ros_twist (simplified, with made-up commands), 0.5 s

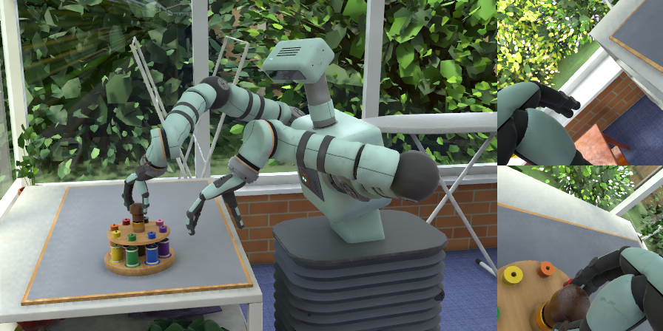R 593 34 154, 1 1 -100, 59 -81 0, 33, tips 11 15 104, 20 61 105, 5 61 105. L 452 360 212, 0 0 -100, -100 0 0, 81, tips 13 10 103, 18 -89 104, 3 -90 105. Base. Camera 650 1472 634, -22 -94 -25, -97 23 0

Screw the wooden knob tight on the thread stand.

right_twist: {linear: {x: 0.000, y: 0.000, z: 0.000}, angular: {x: -0.01, y: 0.01, z: 0.49}}
right_gripper: {position: 0.042}
right_thumb: {thumb_x: -0.001, thumb_y: -0.021, thumb_z: 0.000}
right_index: {index_x: 0.002, index_y: 0.015, index_z: 0.000}
right_middle: {middle_x: 0.000, middle_y: 0.015, middle_z: 0.001}
left_twist: {linear: {x: 0.000, y: 0.000, z: 0.000}, angular: {x: 0.00, y: 0.00, z: 0.00}}
left_gripper: {position: 0.081}
left_thumb: {thumb_x: 0.000, thumb_y: 0.000, thumb_z: 0.000}
left_index: {index_x: 0.000, index_y: 0.000, index_z: 0.000}
left_middle: {middle_x: 0.000, middle_y: 0.000, middle_z: 0.000}
cmd_vel: {linear: {x: 0.000, y: 0.000}, angular: {z: 0.000}}
